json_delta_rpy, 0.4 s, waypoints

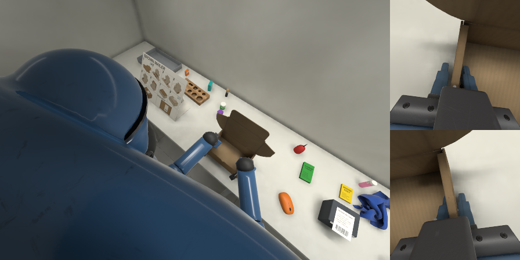R 465 -12 22, 41 -8 -91, -4 -100 7, 16. L 472 228 24, 44 9 -89, -2 -99 -11, 26. Base. Camera 74 43 890, 37 33 -87, 66 -75 0

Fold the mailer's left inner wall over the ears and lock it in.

{"right": {"position": {"x": 0.4, "y": -3.3, "z": -10.4}, "rotation": {"roll": -2.9, "pitch": -2.4, "yaw": -0.1}, "grip": 0.08}, "left": {"position": {"x": -1.6, "y": -0.1, "z": -17.8}, "rotation": {"roll": 0.8, "pitch": -0.9, "yaw": 0.2}, "grip": 0.31}, "base": {"forward": 0.0, "left": 0.2, "turn_left": 0.0}}
